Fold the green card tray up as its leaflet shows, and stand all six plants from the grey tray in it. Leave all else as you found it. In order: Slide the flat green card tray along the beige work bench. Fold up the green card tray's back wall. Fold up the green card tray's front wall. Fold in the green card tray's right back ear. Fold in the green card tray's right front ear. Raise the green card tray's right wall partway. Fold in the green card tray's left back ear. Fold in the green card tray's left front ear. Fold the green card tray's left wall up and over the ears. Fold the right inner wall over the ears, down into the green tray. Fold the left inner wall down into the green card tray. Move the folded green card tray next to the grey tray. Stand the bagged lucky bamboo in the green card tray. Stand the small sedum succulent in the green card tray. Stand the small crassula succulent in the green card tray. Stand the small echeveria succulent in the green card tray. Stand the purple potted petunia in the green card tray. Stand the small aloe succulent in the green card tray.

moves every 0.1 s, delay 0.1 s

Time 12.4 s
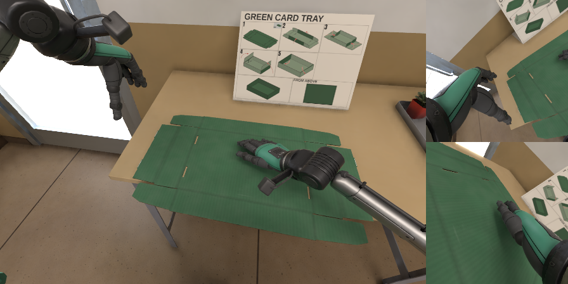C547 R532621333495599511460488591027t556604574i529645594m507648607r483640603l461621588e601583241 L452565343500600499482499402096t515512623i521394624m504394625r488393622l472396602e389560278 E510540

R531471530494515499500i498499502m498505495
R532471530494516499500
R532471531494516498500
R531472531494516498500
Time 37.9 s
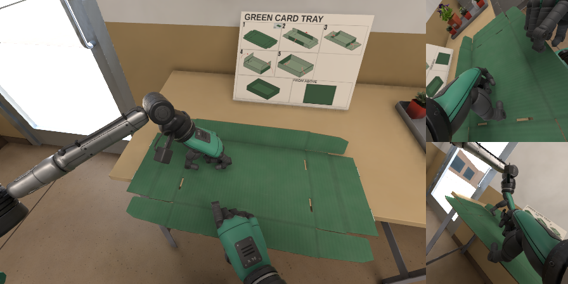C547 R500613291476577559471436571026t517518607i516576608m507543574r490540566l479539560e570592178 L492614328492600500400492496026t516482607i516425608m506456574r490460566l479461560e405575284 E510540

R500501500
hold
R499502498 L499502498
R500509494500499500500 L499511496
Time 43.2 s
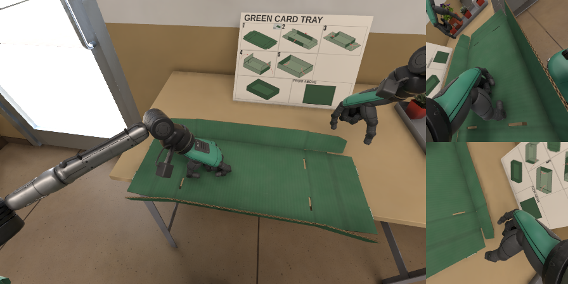C547 R591598347512597477455526585053t515500624i515593625m507543574r490540566l479539560e593575262 L492622328496600501400496494025t516481606i517427605m506456574r490460566l479461560e404577281 E510540

R500503504
hold
hold
R501512503
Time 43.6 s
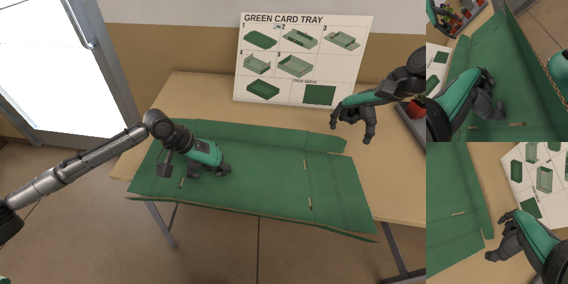C547 R591599347512597477455526585053t515500624i515593625m507543574r490540566l479539560e593575262 L492622328496600501400496494025t516481606i517427605m506456574r490460566l479461560e404577280 E510540

R501522504 Lt500502501
R501527504
R501525502
R499514494
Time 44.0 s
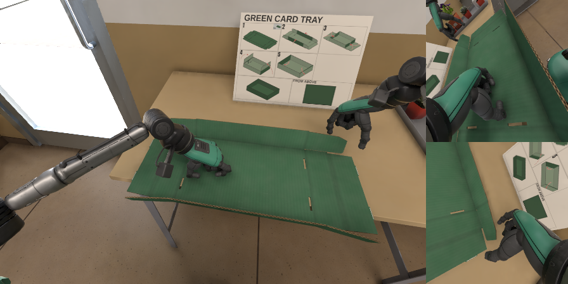C547 R591606348512597477455526585053t515500624i515593625m507543574r490540566l479539560e592577261 L492622328496600501400496494025t516481606i517427605m506456574r490460566l479461560e404577281 E510540

R497500485500498500500
R494489475500491500500
R491484469499485500500
R482484472499481500500
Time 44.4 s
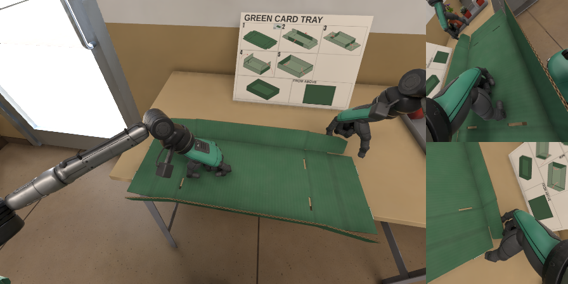C547 R589607341514597478450526583053t515500624i515593625m507543574r490540566l479539560e594580255 L492622328495600501400495494025t516481607i517427605m506456574r490460566l479461560e404577280 E510540

R472486479499480500500
R464490490499480501500i501500501
R461495501498481501500
R463500512499482501500
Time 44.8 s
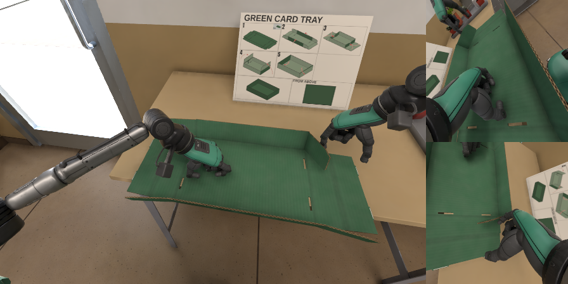C547 R579600332520597483429526566053t515500624i515593625m507543574r490540566l479539560e595582252 L492622328495600501400495494025t516481607i517427605m506456574r490460566l479461560e404577281 E510540

R467504520499483500500 Lt500503500
R473507525499485500500
R479509527500487500500
R486510527500489501500i500501499
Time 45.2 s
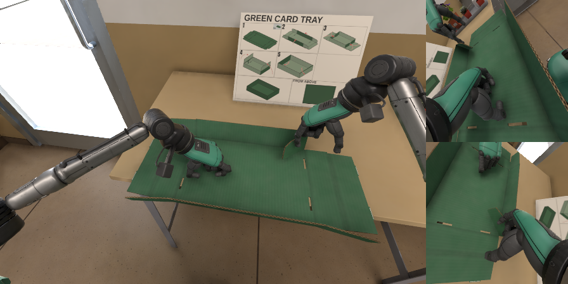C547 R565601339524596487415527546052t515500624i515593626m507543574r490540566l479539560e589579262 L492622328495600501400495494025t516482606i517427605m506456574r490460566l479461560e404577281 E510540

R492506524500491501500
R497488513
R501471500501500500500i499502500
R506469486
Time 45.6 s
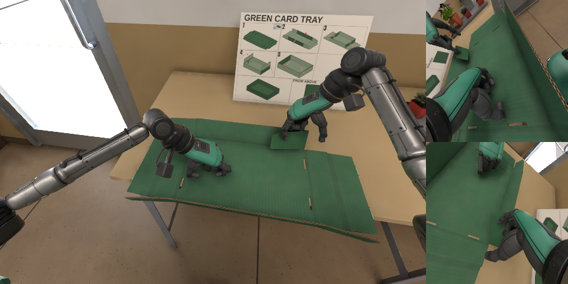C547 R560601347524596490410526534053t515500624i516593625m507543574r490540566l479539560e584574270 L492622328495600501400495494025t516482606i517427605m506456574r490460566l479461560e404577280 E510540

R509478475500501500500e523500485 Lt501502500
R513490461i500499500e541499470 Li497484507
R516500450e553493456
R517505443e550492448
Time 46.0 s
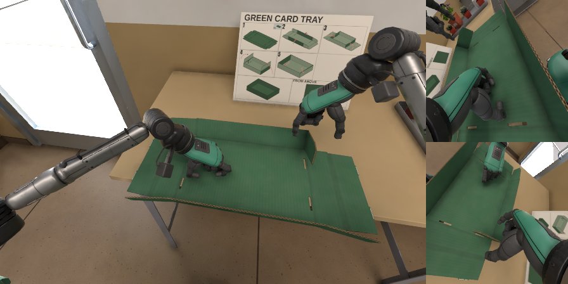C547 R563590336525597491410526536053t515500624i515594625m507543574r490540566l479539560e594573263 L492622328495600501400496494025t516482606i517427605m506456574r490460566l479461560e404577280 E510540

R517505442
R517505443 Lt501502500
R517504444
R517504446e523488442 Lt502501500
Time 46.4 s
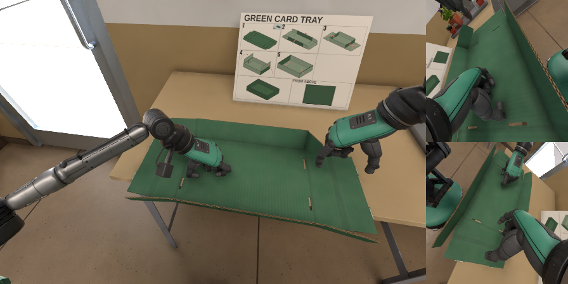C547 R570592312525597492410526536053t515500624i515593625m507543574r490540566l479539560e611571241 L492622328495600501400496494026t516482606i517426605m506456574r490460566l479461560e404577281 E510540

R516504449e518483442
R514504455e516474446
R512503462e510475453 Lt502501500
R510504466e498495460
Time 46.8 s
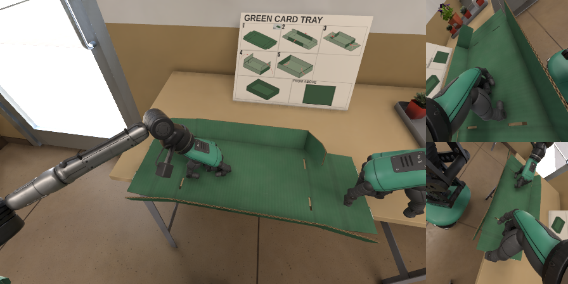C547 R576593290525597492410526536053t515500624i515593625m507543574r490540566l479539560e619563216 L492622328495600501400496494026t517482606i517426605m506456574r490460566l479461560e404577281 E510540

R508503474e491509469 Lt502501500
R505503487e494507485
Lt502501500
Lt502500500
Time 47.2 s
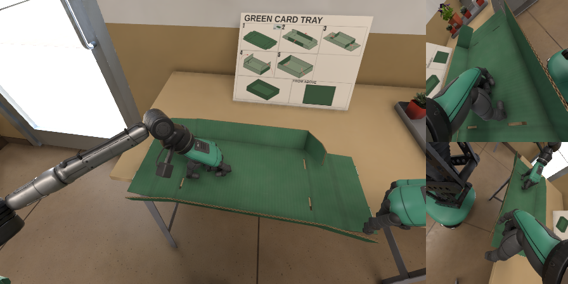C547 R579594278524597491410526536053t515500624i515593625m507543574r490540566l479539560e617564203 L492622328495600501400495494026t518482606i517426605m506456574r490460566l479461560e404577281 E510540

hold
hold
R501500502
R502500502 Li498485507
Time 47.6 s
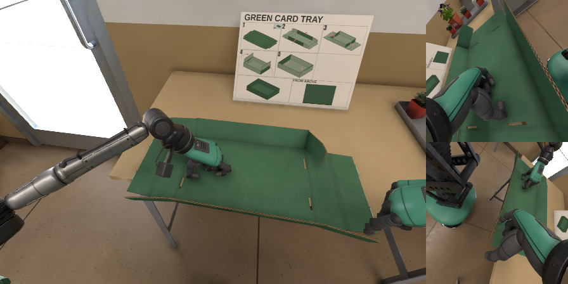C547 R579594278525596491410526536053t515500624i515593625m507543574r490540566l479539560e618563203 L492622328495600501400496494026t519482606i517426605m506456574r490460566l479461560e404577281 E510540

R502500502
hold
hold
R501517497
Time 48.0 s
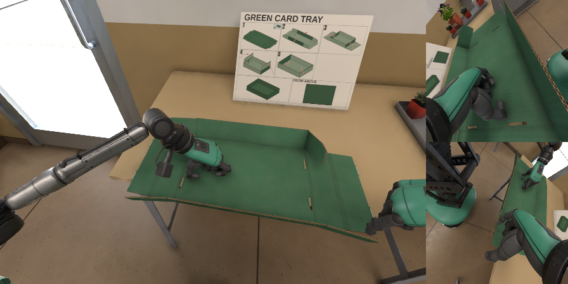C547 R580593278525597491410526536053t515500624i515593625m507543574r490540566l479539560e618563203 L492622328495600501400496494026t519482606i517426605m506456574r490460566l479461560e404577281 E510540

R503532493
R502537495
R502530501
R502516511 Li497486507
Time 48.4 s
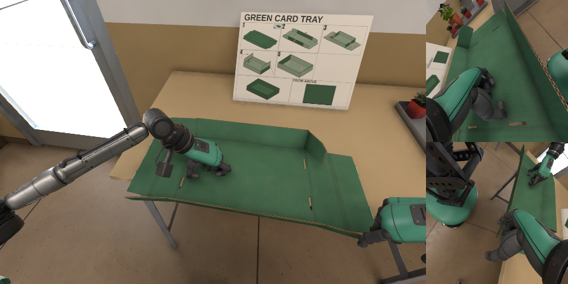C547 R580605276524597490410526536053t515500624i515593625m507543574r490540566l479539560e614568197 L492622328495600501400496494026t519482606i517426605m506456574r490460566l479461560e404577281 E510540

R503502521
R503492533
R501488542e511493544
R492487544e501506549 Lt500499500
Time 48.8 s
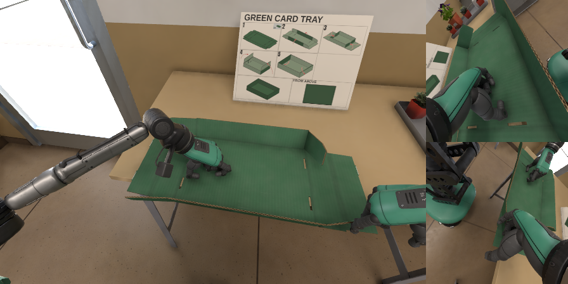C547 R581605285525596490410527535053t515500624i515593625m507543574r490540566l479539560e617565205 L492622328495600501400495494026t519482606i517426605m506456574r490460566l479461560e404577281 E510540

R480488542
R469491534
R462495525
R460500513 Lt499501500
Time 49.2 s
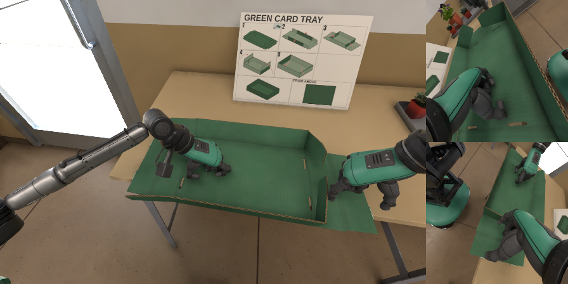C547 R572601300525596490410527536052t515500624i515593625m507543574r490540566l479539560e615571225 L492622328496600501400496494025t519481606i517426605m506456574r490460566l479461560e404577280 E510540

R461503504
R465505495i500501500 Lt498501500
R471506490 Lt499501501
R478507487 Lt499501501
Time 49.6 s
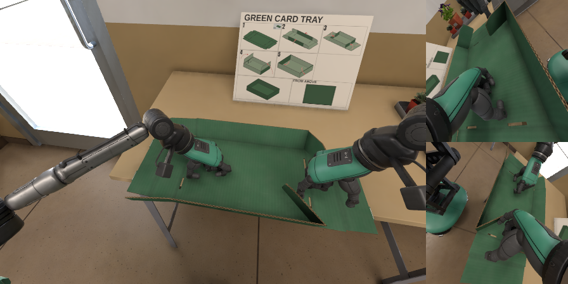C547 R556602300525596490411527536053t515500624i515593625m507543574r490540566l479539560e609576234 L492622328496600501400496494025t518481606i517426605m506456574r490460566l479461560e404577280 E510540

R484504488i500501500
R493488494
R501471502t500503500i500498500 Lt499501500i498486507
R511470504501499504500t500504500i500497500 Lt498501500
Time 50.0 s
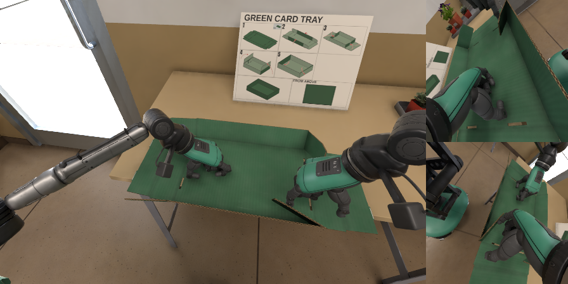C547 R550599296524597491410526536053t515500624i515594625m507543574r490540566l479539560e608578234 L492622328495600501400495494025t518481606i517426605m506456574r490460566l479461560e404577281 E510540

R521479503502498509500t500511501i500490501m500500498r500500498l500500498
R534495499504497516500t501521500i502480500m500500497r500500497l500500497e514494459 Lt499501501i498487508
R544507497506496522500t501522499i502478499m500500497l501500497e509498443
R548514496507496524500t500494497i500503494m500500502r500500502l500500502e500504444
